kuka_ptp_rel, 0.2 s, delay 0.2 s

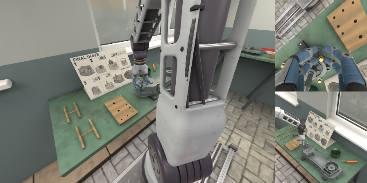R joints 26 10 122 -2 51 -80, 672 -187 125, -6 0 -100, 57 82 -3, 16, tips 18 -16 146, 18 16 147, -18 16 147, -18 -16 146. Torso joints 328. Base. Head -39 40. Camera 303 136 490, 59 -48 -64, -63 -77 0

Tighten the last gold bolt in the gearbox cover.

PTP_REL {A1 0.05, A2 0.03, A3 0.13, A4 0.52, A5 -0.19, A6 4.81}
GRIP(3.5)
SET_thumb({thumb_x 0.0, thumb_y 3.0, thumb_z -0.5})
SET_index({index_x 0.0, index_y -3.5, index_z -1.4})
SET_middle({middle_x 0.0, middle_y -2.2, middle_z -1.2})
SET_ring({ring_x 0.0, ring_y 1.2, ring_z -1.6})
